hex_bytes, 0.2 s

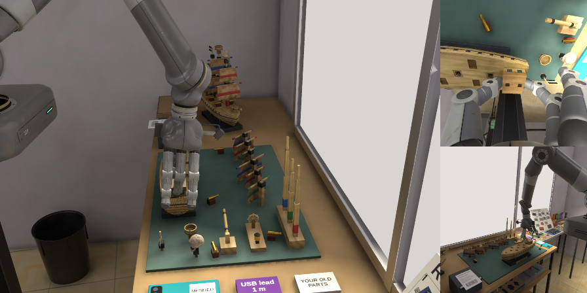R -128 545 934, -17 98 -8, 15 -6 -99, 38, tips 0 -32 176, 30 98 175, 0 29 177, -30 105 172. Base. Camera 668, -1 43 90, 100 3 0

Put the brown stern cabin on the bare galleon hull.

800800800800800800D908007868258008008008008B48548007ED807800800800
